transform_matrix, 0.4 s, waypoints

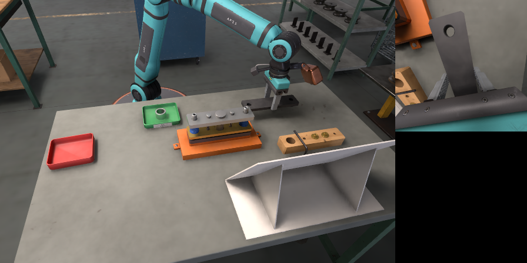R 448 611 67, 0 0 -100, -96 -29 0, 58. Camera 1274 381 668, -72 -5 -69, -8 100 1
matrix: 0.288 -0.958 0.000 0.448 -0.958 -0.288 -0.002 0.611 0.002 0.000 -1.000 0.067; gripper: 0.058

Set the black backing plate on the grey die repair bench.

matrix: 0.288 -0.958 -0.002 0.434 -0.958 -0.288 -0.001 0.627 0.000 0.002 -1.000 0.028; gripper: 0.048
